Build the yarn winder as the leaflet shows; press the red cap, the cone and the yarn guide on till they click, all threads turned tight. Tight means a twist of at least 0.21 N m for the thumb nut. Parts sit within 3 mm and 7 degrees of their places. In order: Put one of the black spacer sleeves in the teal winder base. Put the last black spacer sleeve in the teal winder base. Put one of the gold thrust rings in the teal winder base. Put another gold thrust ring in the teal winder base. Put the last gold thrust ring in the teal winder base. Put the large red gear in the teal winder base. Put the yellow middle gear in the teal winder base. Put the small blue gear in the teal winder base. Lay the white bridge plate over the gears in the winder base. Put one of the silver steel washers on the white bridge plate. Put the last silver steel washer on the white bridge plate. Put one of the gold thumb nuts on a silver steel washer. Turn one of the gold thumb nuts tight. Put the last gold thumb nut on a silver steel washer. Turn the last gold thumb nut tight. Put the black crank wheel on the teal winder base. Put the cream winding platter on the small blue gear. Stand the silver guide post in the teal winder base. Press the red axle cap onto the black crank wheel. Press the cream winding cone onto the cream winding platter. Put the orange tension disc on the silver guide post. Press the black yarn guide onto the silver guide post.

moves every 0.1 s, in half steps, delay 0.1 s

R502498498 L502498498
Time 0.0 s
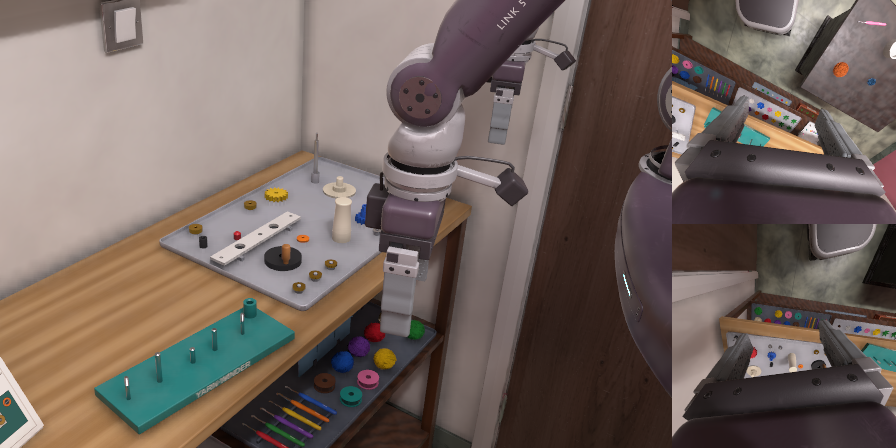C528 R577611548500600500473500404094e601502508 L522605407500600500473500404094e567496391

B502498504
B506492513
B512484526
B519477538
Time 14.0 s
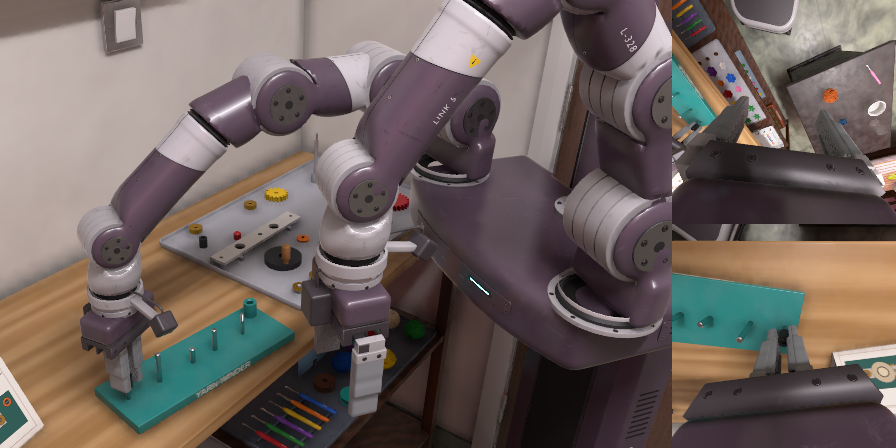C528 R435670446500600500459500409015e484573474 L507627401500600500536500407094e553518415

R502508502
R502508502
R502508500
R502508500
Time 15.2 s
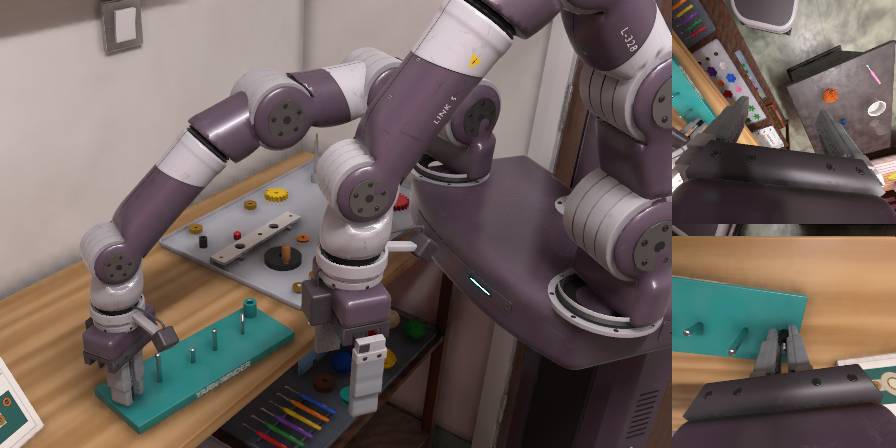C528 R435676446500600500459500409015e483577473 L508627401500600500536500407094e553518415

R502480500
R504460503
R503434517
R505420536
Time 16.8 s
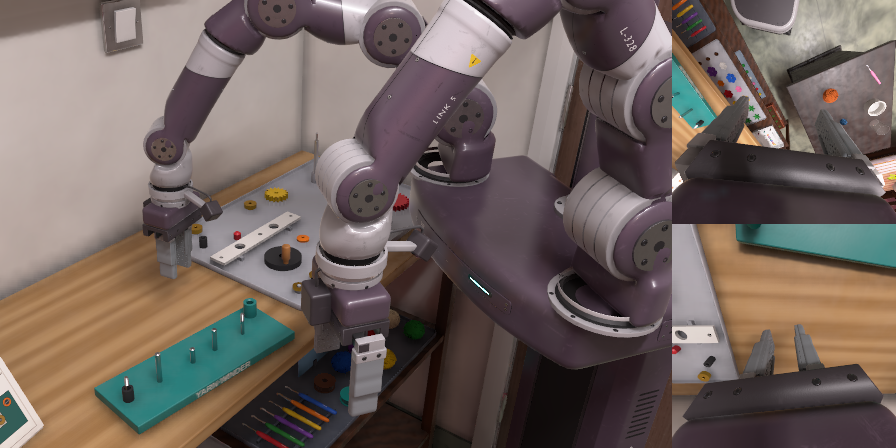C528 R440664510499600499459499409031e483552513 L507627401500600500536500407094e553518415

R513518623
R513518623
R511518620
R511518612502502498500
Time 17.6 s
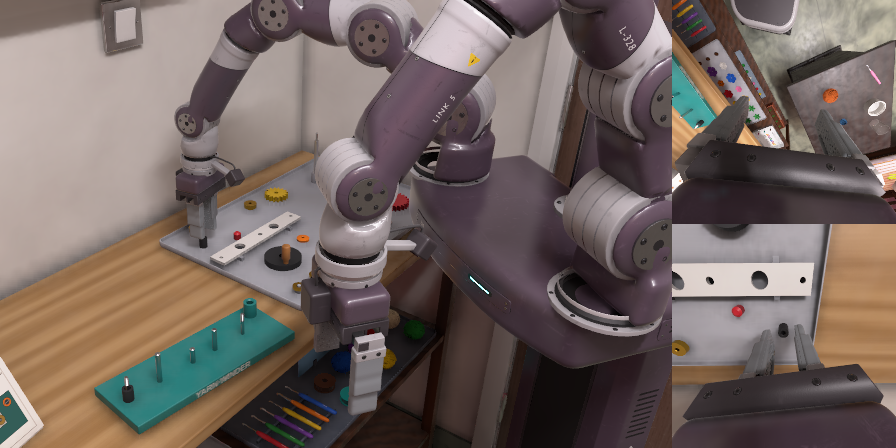C528 R444672557500600499458499409031e484561541 L507627401500600500536500407094e553518415

R502498500
hold
hold
hold
hold
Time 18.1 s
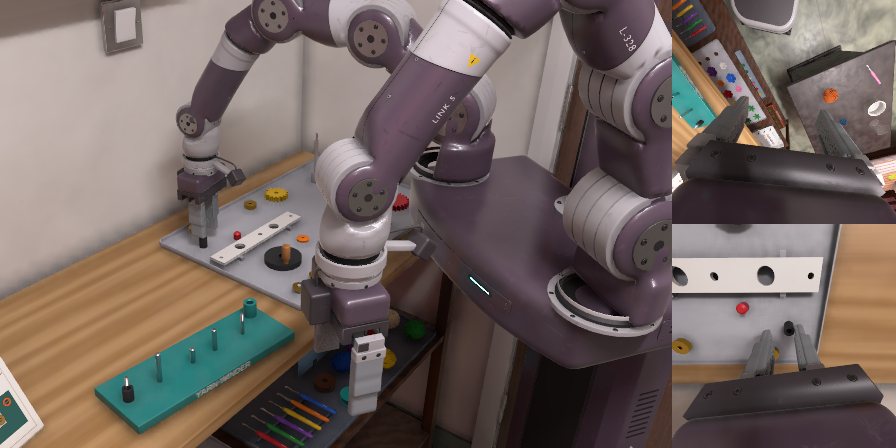C528 R445673559500600500458500409031e484561542 L507627401500600500536500407094e553518415

R503496496
hold
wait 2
R499516494
R498530489
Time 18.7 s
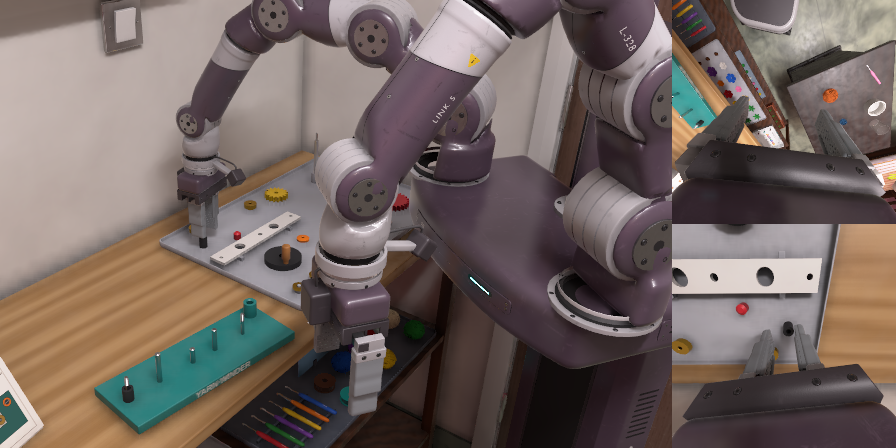C528 R445673559500600500458500409031e484561542 L507627401500600500536500407094e553518415

R498528491
R501516496
R502506498
hold
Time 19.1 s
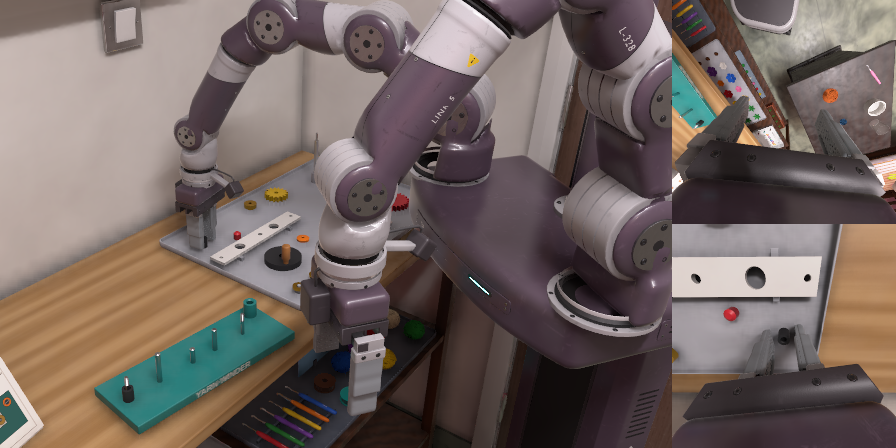C528 R444679557500600500458500409031e482566541 L507627401500600500536500407094e553518415

hold
R502496500500500502469
hold
R502498498
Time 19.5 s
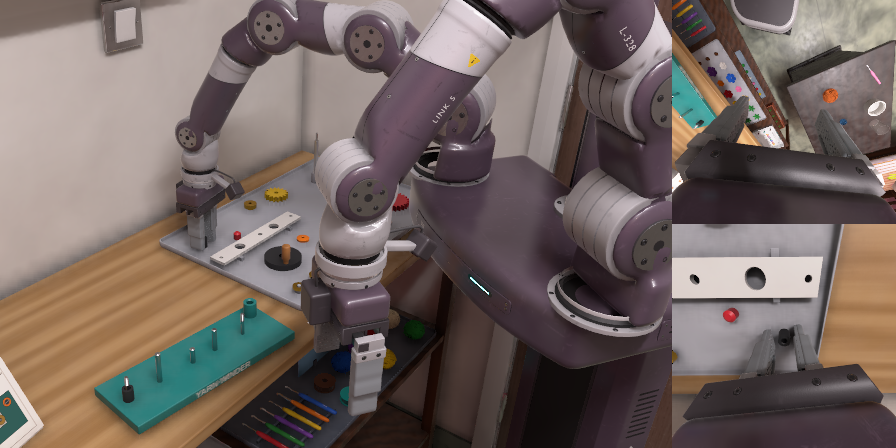C528 R444679557500600500458500409029e482566541 L507627401500600500536500407094e553518415

hold
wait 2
R503478494
R507458485
R519446457
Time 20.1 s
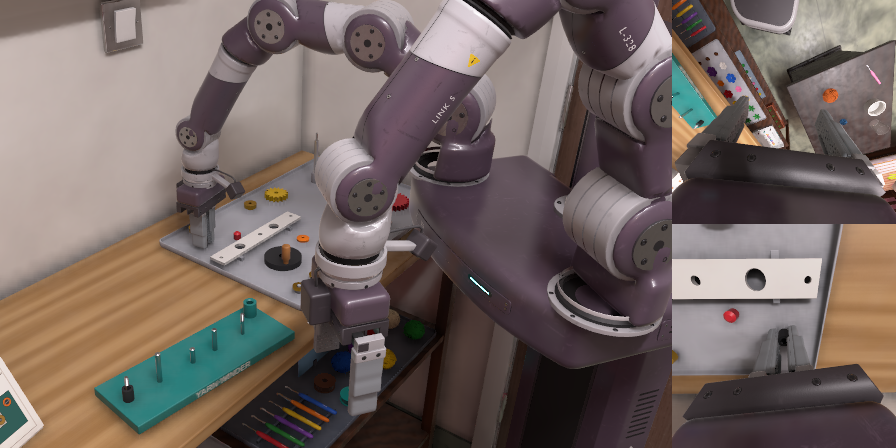C528 R444678557500600500458500409015e483564541 L507627401500600500536500407094e553518415

R529444426
R537454403
R541466392e508446436 Le500502500
R542476388
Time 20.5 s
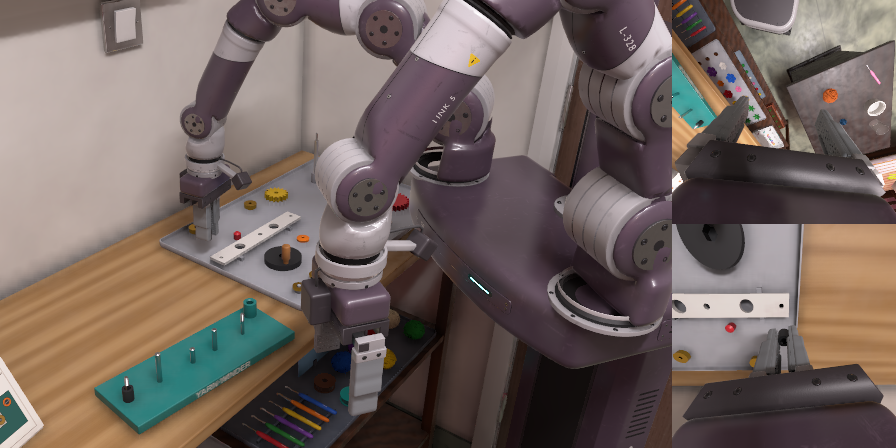C528 R449667543499600501458500409015e486551532 L507627401500600500536500407094e553518415

R542480388
R544484388
R544486386
R544488386
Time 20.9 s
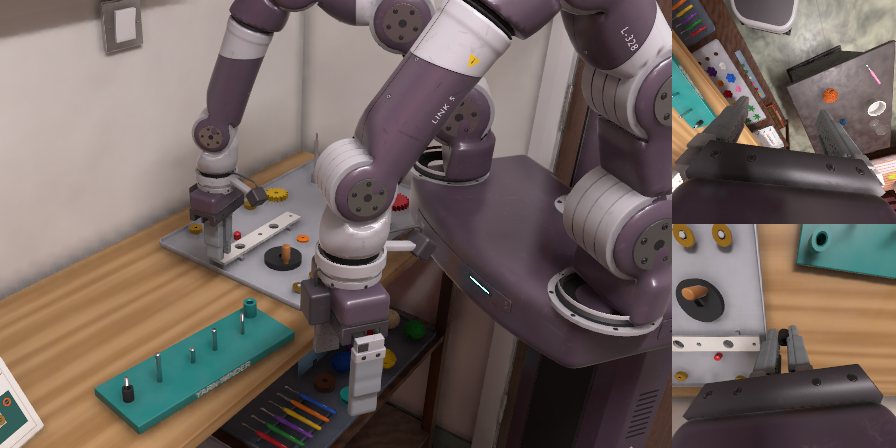C528 R457663522499600501458500409015e489543516 L507627401500600500536500407094e553518415

R544490388498502498500
R541496394
R537502403
R528510430
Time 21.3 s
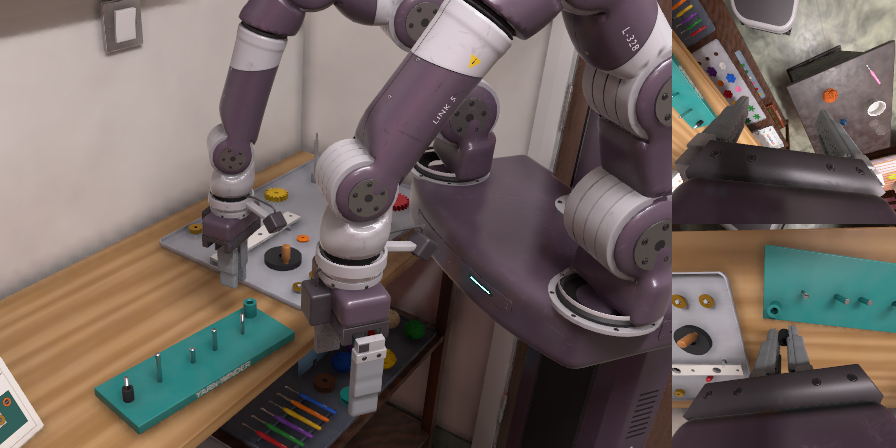C528 R467661495500600501457501410015e494540500 L507627401500600500536500407094e553518415

R518516461
R507510483
hold
hold
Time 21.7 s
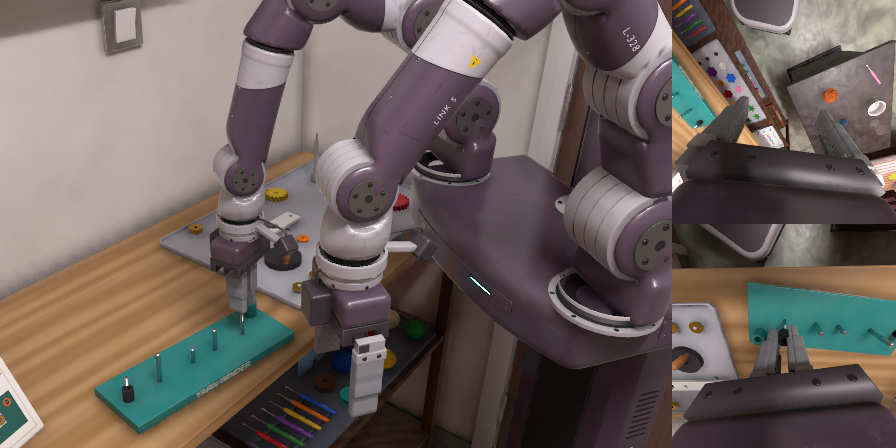C528 R471664485500600500457500410015e495541493 L507627401500600500536500407094e553518415

R502500500
hold
R502502500
R502504500
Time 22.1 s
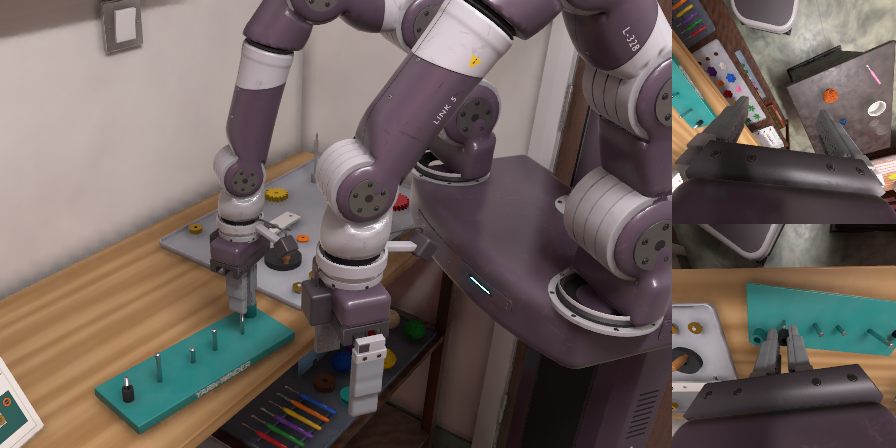C528 R471664485500600500457500410015e495542493 L507627401500600500536500407094e553518415

R502508500
R500510500
R500508500
R502508500
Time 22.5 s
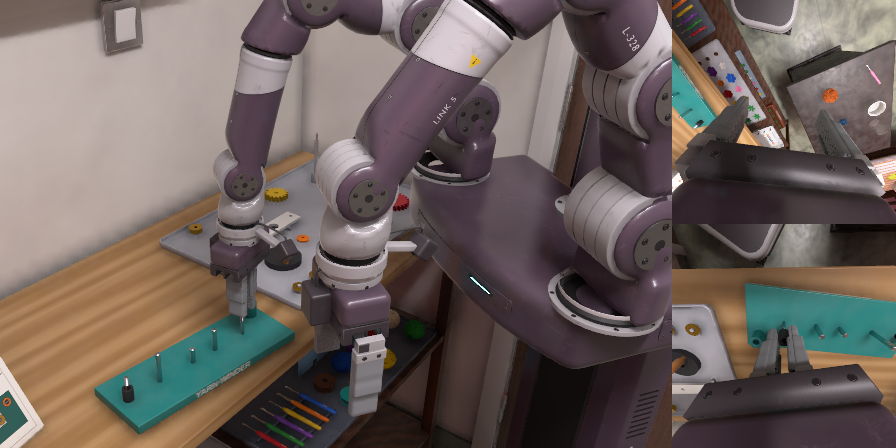C528 R471666485500600500457500410015e494543493 L507627401500600500536500407094e553518415

R502510500500500502500
R502512500
R502510500
R502508500
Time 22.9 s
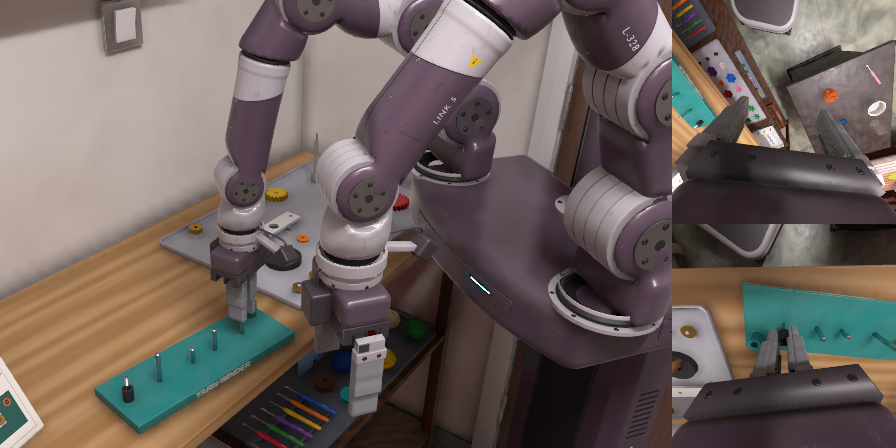C528 R471668485500600500457500410015e493545492 L507627401500600500536500407094e553518415

R502508500
R502508500
R502510500
R502510500
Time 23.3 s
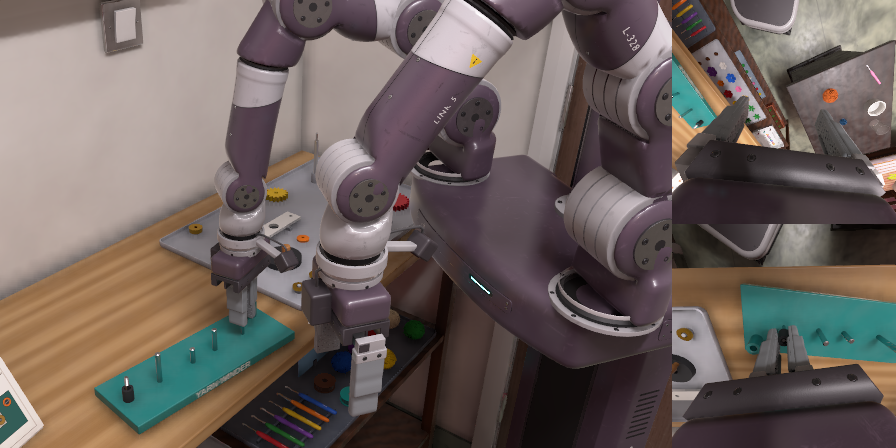C528 R471670485499600500457500410015e492547492 L508627401500600500536500407094e553518415

R502508500
R502508500
R502508500
R502510500
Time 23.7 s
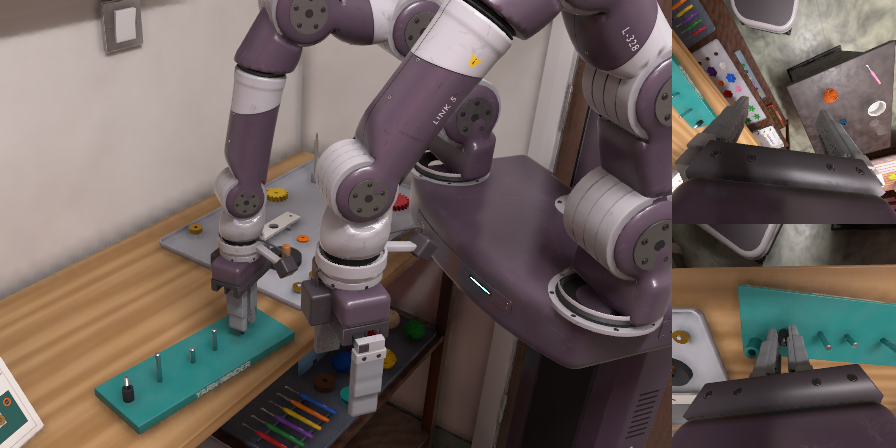C528 R471672485500600500457500410015e491549491 L507627401500600500536500407094e553518415

R502510500
R502508500
R502508500
R502508500
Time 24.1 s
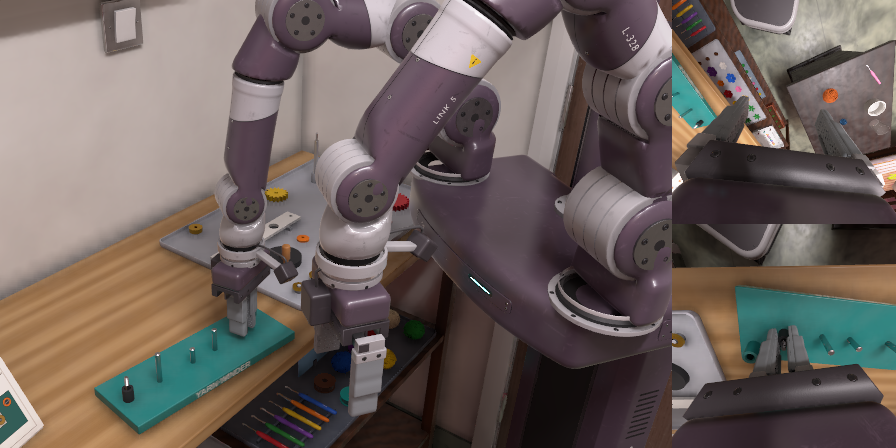C528 R471675485500600500457500410015e490551491 L507627401500600500536500407094e553518415

hold
hold
R502502500500500500510
R502498500
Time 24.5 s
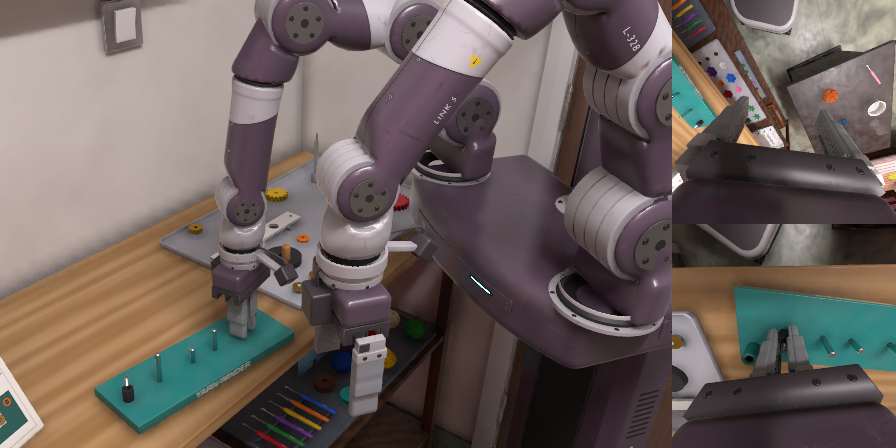C528 R471676485499600500457500410015e489551491 L508627401500600500536500407094e553518415

R502484500
R504464503
R511444514
R521432530500502500500
